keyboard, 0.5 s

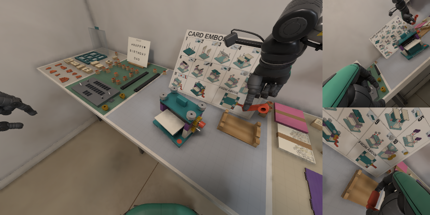R 281 245 248, -8 92 -37, 68 33 66, 24, tips 16 20 125, 15 73 125, 6 45 63, -10 43 56, -22 42 51. L -352 217 168, 31 90 30, -64 43 -63, 16, tips 15 -25 124, 15 -68 126, 7 -43 74, -10 -41 66, -21 -39 60. Base. Head 0 32. Camera 385, 0 72 69, 100 0 0

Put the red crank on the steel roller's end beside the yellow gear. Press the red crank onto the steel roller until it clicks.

R> a19 f26 s18 k7 e19 l3 x15 thumb -1 0 0 index 0 0 1
